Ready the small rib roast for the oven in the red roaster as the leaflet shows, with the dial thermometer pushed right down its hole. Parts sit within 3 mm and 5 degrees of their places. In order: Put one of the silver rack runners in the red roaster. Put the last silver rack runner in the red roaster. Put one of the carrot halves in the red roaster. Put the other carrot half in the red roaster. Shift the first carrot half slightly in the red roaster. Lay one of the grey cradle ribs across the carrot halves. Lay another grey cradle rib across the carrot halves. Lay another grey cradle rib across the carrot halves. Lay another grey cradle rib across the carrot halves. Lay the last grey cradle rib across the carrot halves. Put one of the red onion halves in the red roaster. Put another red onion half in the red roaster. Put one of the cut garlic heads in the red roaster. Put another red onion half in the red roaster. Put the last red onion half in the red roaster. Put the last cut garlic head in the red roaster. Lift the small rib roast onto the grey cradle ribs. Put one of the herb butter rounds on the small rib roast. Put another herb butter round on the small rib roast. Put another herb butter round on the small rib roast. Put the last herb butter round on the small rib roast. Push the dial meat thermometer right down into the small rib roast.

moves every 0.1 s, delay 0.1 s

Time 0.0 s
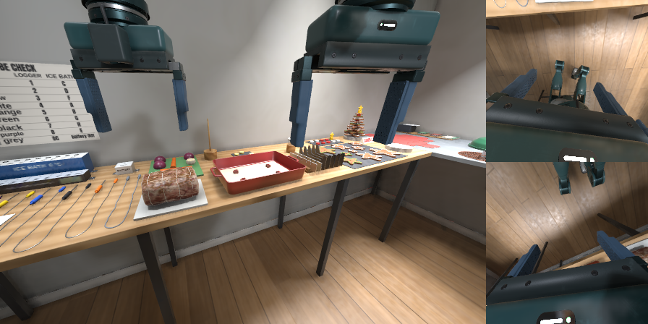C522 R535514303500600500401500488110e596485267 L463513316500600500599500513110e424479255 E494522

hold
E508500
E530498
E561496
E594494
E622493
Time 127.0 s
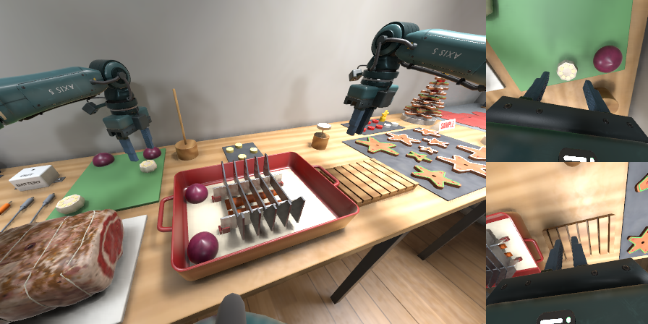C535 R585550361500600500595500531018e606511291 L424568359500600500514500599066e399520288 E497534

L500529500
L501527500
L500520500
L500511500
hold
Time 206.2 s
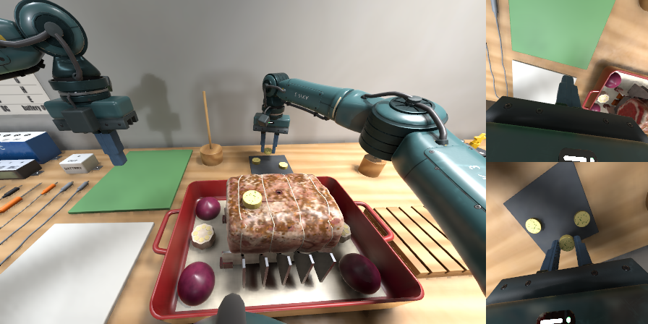C535 R526572376500600501402500520028e565525312 L437550321499600499600501510000e386513270 E497534

R502462469
R503470461
R503477455e533481485
R503481452
R503483451
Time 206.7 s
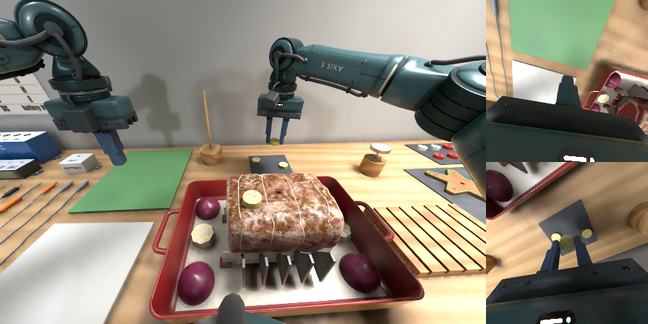C535 R527555357500600501402499520028e579514306 L437549321499600499600501510000e386513270 E497534

R503483451
R504483451
R503483452499500499500
R503483452e517487484
R503483452e516487483
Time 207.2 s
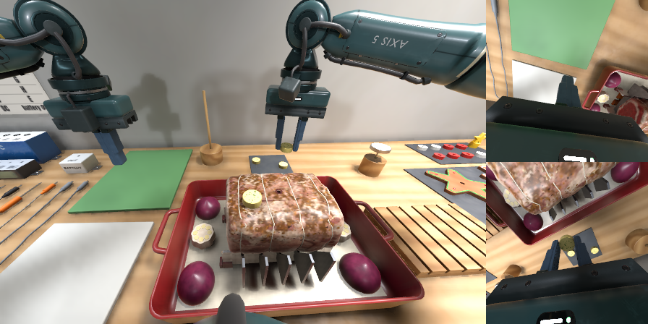C535 R529546331500600501402500520028e593508298 L437549321499600499600501510000e386513270 E497534

R503484451e515489483
R503484451e513490484
R503485452e511489484
R503490453e511491485
R502497457e509494487
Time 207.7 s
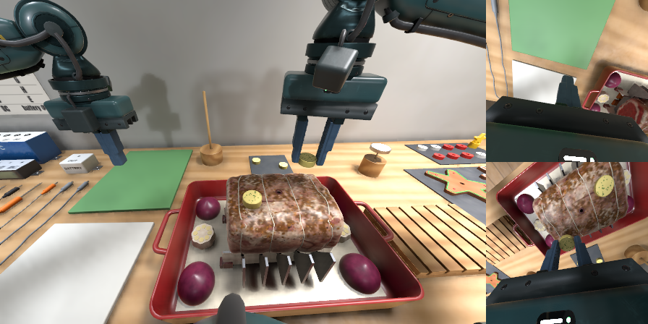C535 R530538306500600501402500520028e600501289 L437550321499600499600501510000e386513270 E497534

R501506473
R500513488
R500511497
R500505500
R500501500
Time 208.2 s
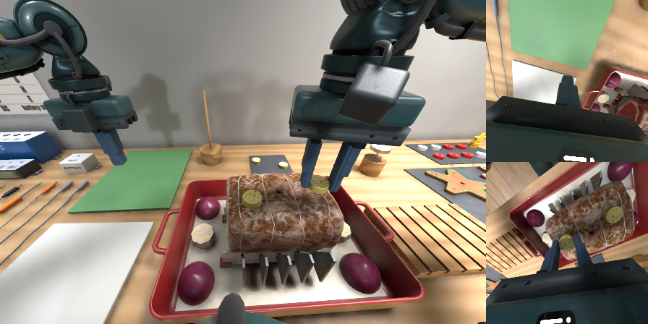C535 R531541296500600501402500520028e604501286 L437549321499600499600501510000e386513270 E497534

hold
hold
R499509500
R498516500499501500500
R498517500
R499513500
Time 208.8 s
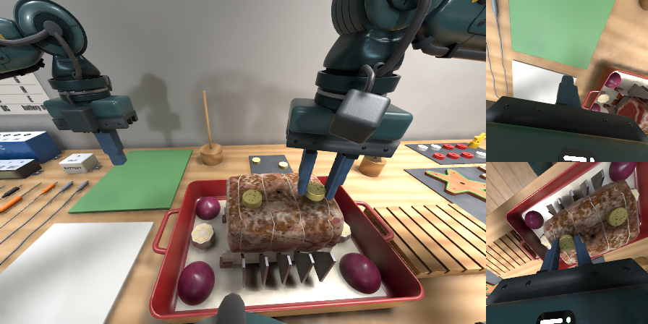C535 R530545296500600500402500521028e604502287 L437549321499600499600501510000e386513270 E497534

R500508500
hold
R500502500
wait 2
R500501500500500500510
hold
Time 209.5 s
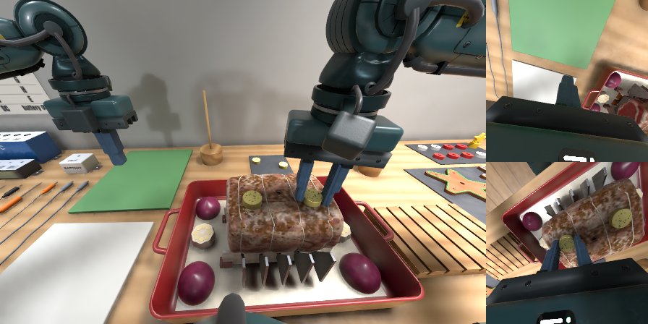C535 R530548296500600500402500521029e604504288 L437549321499600499600501510000e386513270 E497534

hold
hold
R500500500
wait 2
R500491500
R500483502e497491496
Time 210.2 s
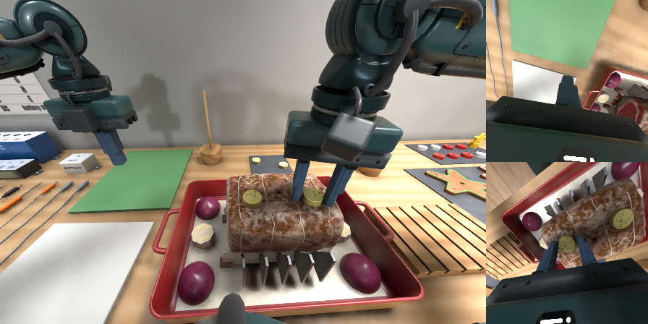C535 R530548296500600500402500521038e604504288 L437549321499600499600501510000e386513270 E497534

R497478511
R495480523500500500506
R493493537500499500500
R491508546
R490515550e483508517
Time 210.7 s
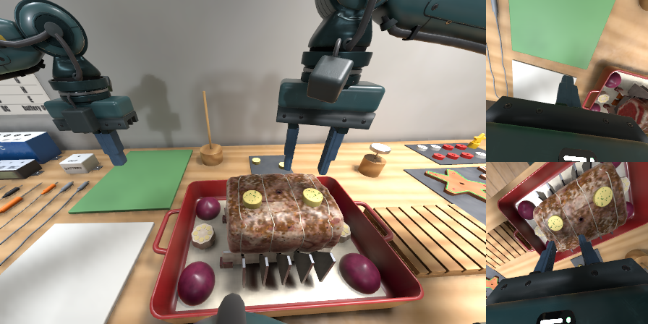C535 R528541308500600499402500521044e600502289 L437550321499600499600501510000e386513270 E497534

R490516550e482507516
R490516550e481509517
R490516550e479510517
R490516550
R490516551
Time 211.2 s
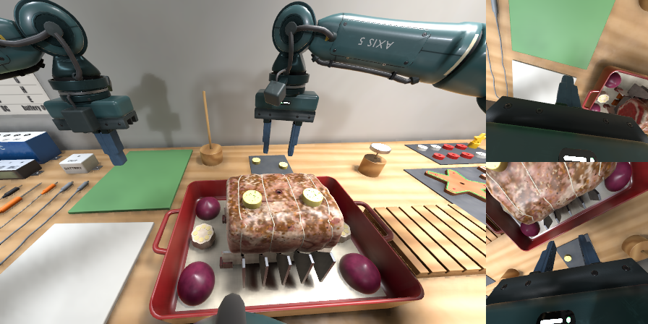C535 R523549334500600499402500521044e589506299 L437550321499600499600501510000e386513270 E497534

R490516551501500501500
R490516551
R490517550
R490520548502499500500
R492527539
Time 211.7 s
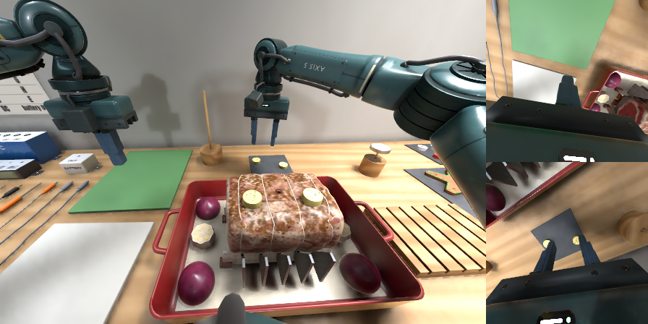C535 R518558361500600499402500520044e572514308 L437549321499600499600501510000e386513270 E497534

R494532528
R496529516
R498521507
R500512502
R500505501
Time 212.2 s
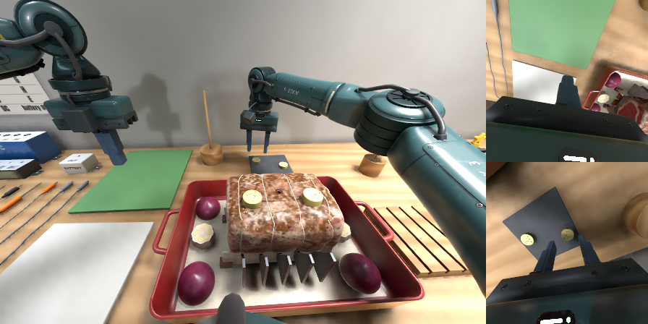C535 R516571371500600500402500519044e561523312 L437549321499600499600501510000e386513270 E497534

hold
hold
hold
R500505500
R499511500499501500500
R499518501
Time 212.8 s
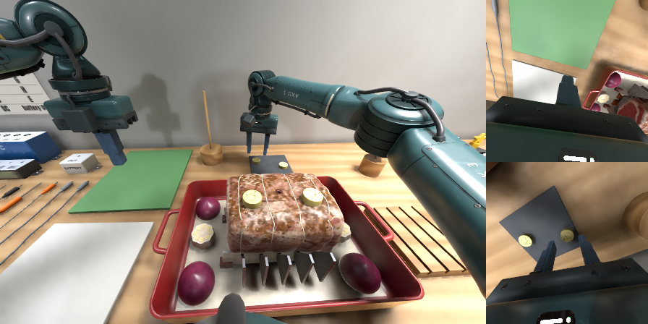C535 R516573371500600500402500520044e562524312 L437549321499600499600501510000e386513270 E497534

R499520501
R500518500
R501513500
R500507500
hold
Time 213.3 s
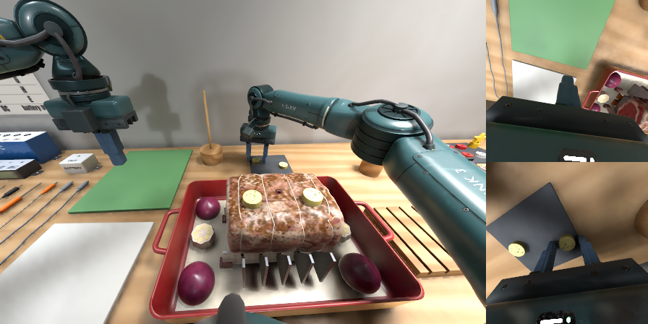C535 R515582371500600500402500520044e562528313 L437549321499600499600501510000e386513270 E497534

hold
R500499500500500500483
hold
hold
hold
hold
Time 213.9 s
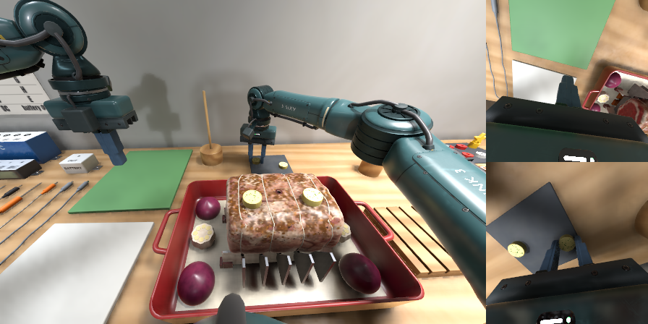C535 R515582371500600500402500520029e562528313 L437549321499600499600501510000e386513270 E497534

hold
R500491499
R500481498e499486497
R499467493e502480495
R498458487e505476493
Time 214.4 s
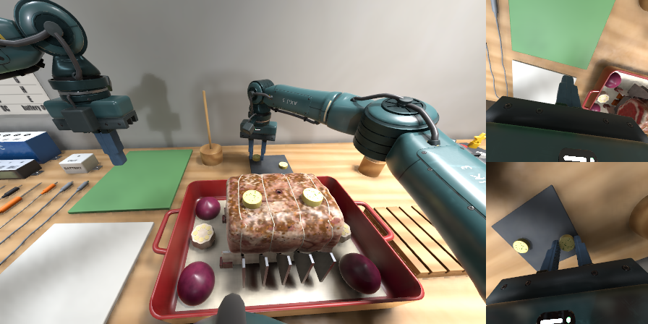C535 R515576371500600500402500520028e562526312 L437549321499600499600501510000e386513270 E497534

R497457476e513476492
R496462466e519477491
R495470458e523479489
R494476453
R494479450
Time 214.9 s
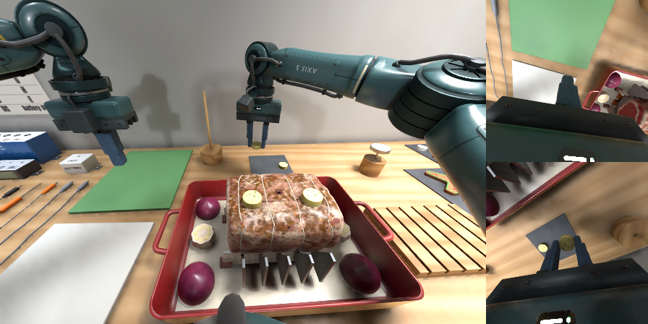C535 R513556352500600500402500520028e572511307 L437550321499600499600501510000e386513270 E497534

R494481449
R494482449
R493481450
R493481450e507482488
R493481450
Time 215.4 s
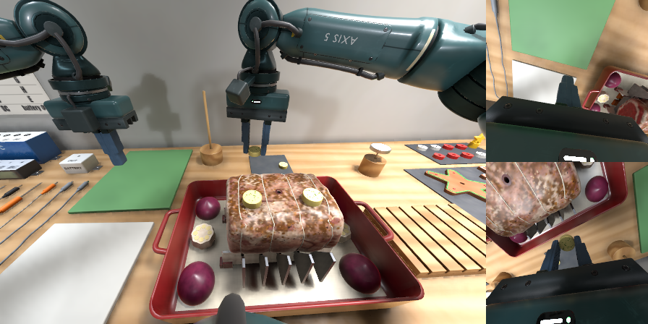C535 R509546328500600501402500520028e579505302 L437549321499600499600501510000e386513270 E497534

R493481450
R494484453
R496495466
R497505480
R498506492
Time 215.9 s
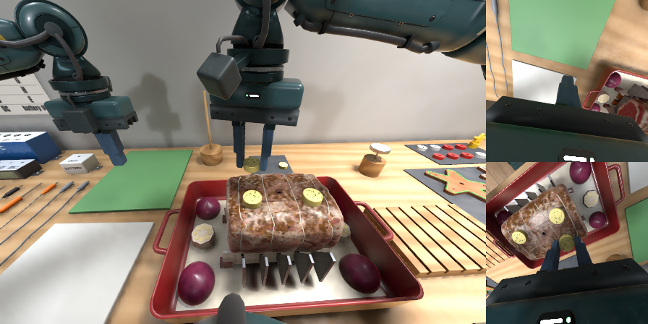C535 R507540306499600501402499520028e580498297 L437550321499600499600501510000e386513270 E497534

R499503497500500500500
hold
hold
hold
R499508501e499500500
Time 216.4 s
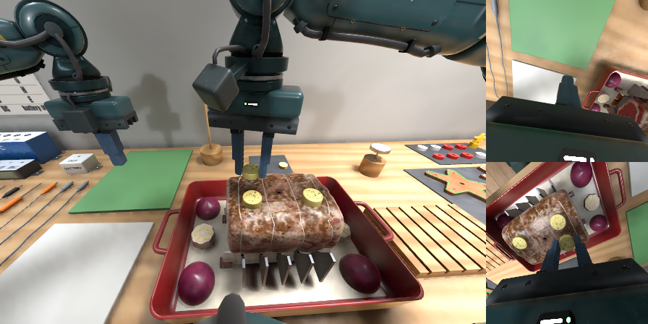C535 R506541304499600501402499521028e580498297 L437550321499600499600501510000e386513270 E497534

R499516501499500499500
R499518500
R499514500
R500508500
hold
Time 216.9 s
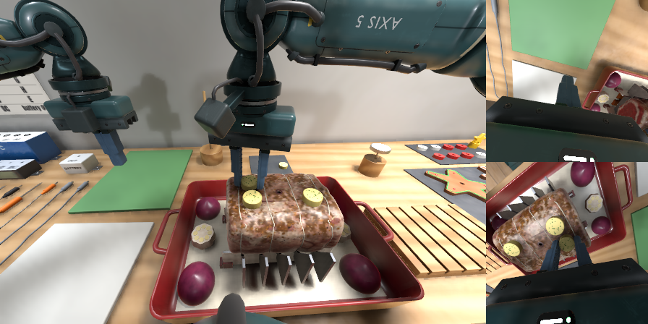C535 R506548304500600500402500521028e580499298 L437550321499600499600501510000e386513270 E497534

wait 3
R501500501
R501499502
R501500501
R500501500501501500510
hold
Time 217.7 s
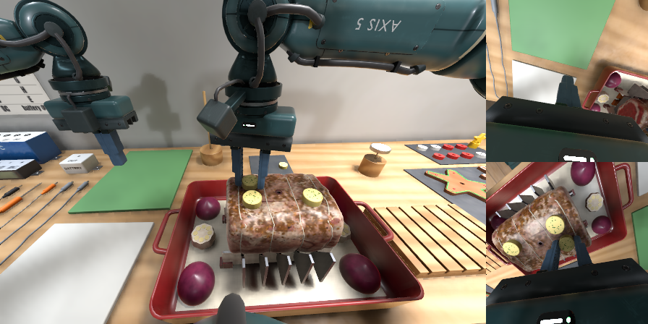C535 R506548305500600500402500521028e580500298 L437550321499600499600501510000e386513270 E497534

R500501500500500500500
hold
hold
hold
R500491501
R502482503
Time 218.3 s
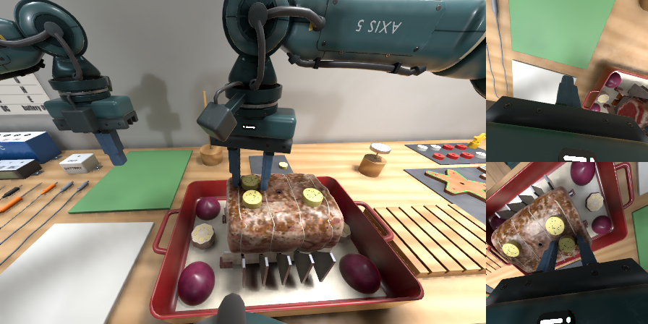C535 R506548305500600500402500521038e580499298 L437550321499600499600501510000e386513270 E497534

R507476513
R513476524500500500506
R519491535e509504499
R522509541
R523519543
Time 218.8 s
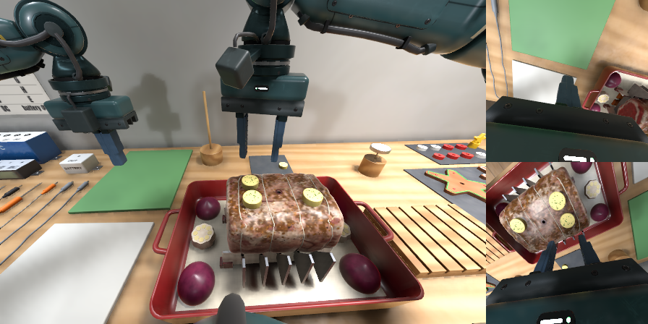C535 R511539314500600500402500521044e583499297 L437550321499600499600501510000e386513270 E497534

R523521543501499500500
R522522543
R522522543
R523522543e505514505
R523522543500500501500e503513505
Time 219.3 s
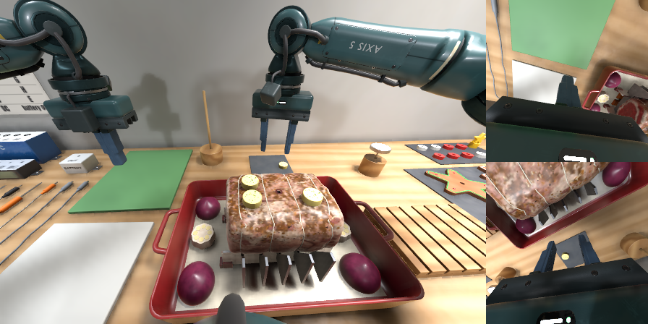C535 R525551339500600500402500520044e588510302 L437549321499600499600501510000e386513270 E497534

R523522543
R522523543501500500500
R520526538
R516529532501500500500
R510527520
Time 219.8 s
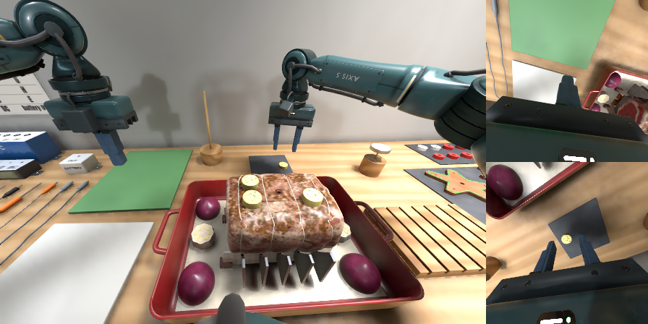C535 R536563359500600500402500520044e587517305 L437550321499600499600501510000e386513270 E497534

R504521508
R500511502
R499504500
R499501500
hold
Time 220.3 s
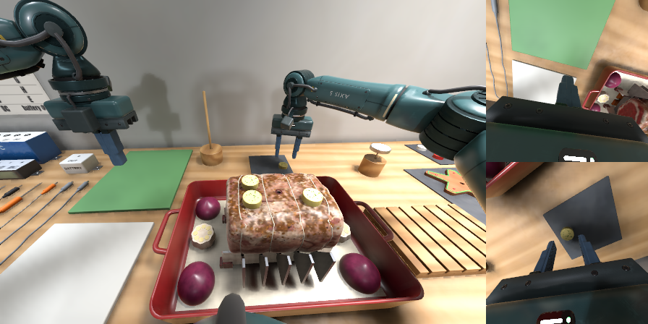C535 R538572365500600500402500520044e586522307 L437550321499600499600501510000e386513270 E497534

hold
R499505499
R499510499
R499517499
R500521500
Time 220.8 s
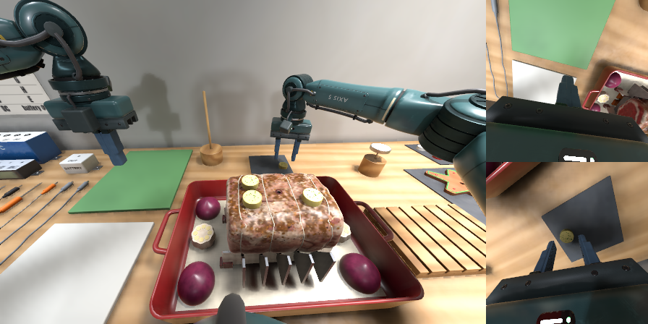C535 R538576364500600500402500520044e587524307 L437550321499600499600501510000e386513270 E497534

R500519500
R500513500
R500506500
hold
hold
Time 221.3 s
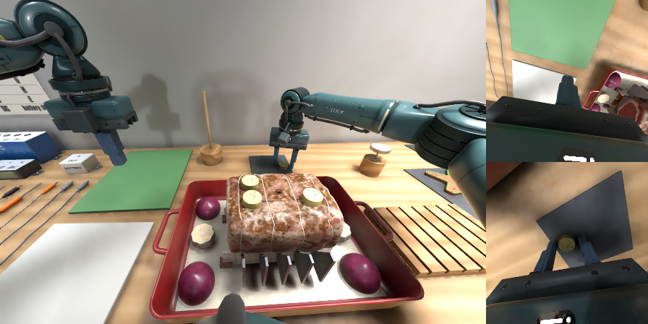C535 R538582364500600500402500520044e587527307 L437550321499600499600501510000e386513270 E497534

R500500500500500500483
hold
hold
hold
hold
hold
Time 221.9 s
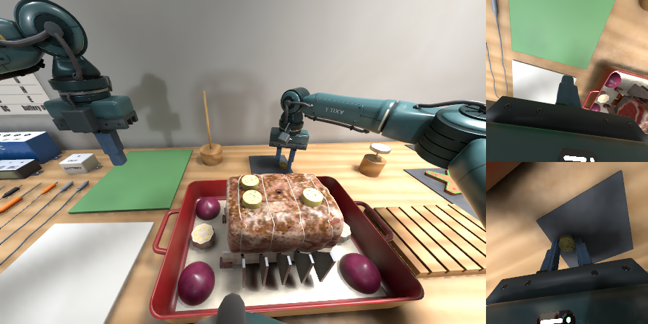C535 R538582364500600500402500520028e587527307 L437550321499600499600501510000e386513270 E497534

R500491500500500500497
R500481498500500500496
R499469494500500500509
R499460489e501479494
R498457480e506476490
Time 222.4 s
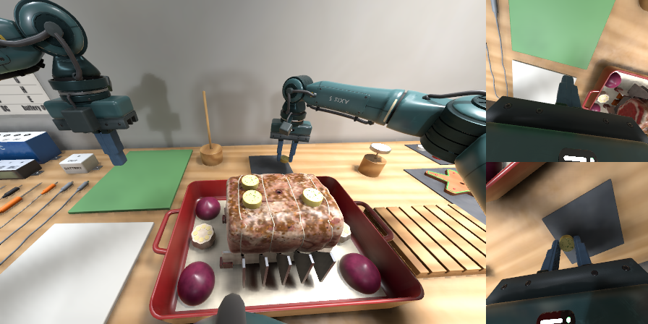C535 R538570362500600500402500520027e588521306 L437550321499600499600501510000e386513270 E497534

R497459471
R495466463
R494471458
R494475455
R494477454
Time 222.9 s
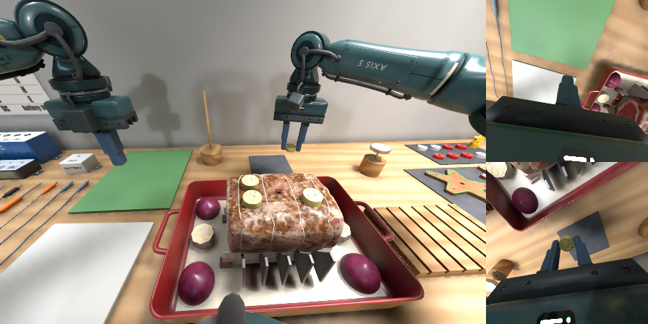C535 R535553345500600501402499520028e593513300 L437550321499600499600501510000e386513270 E497534

R494478453e511485485
R494478454e509484485
R494477453e507485486
R494478454499501500500e505486487
R494483455e504487488
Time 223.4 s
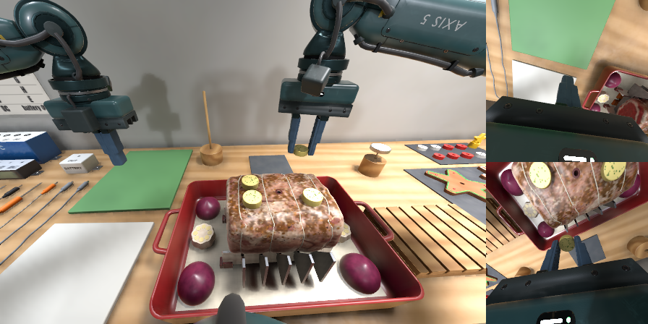C535 R532541320499600501402499520028e599505293 L437549321499600499600501510000e386513270 E497534

R494491458
R496502472
R498512488
R499511497499500500500
R500505499
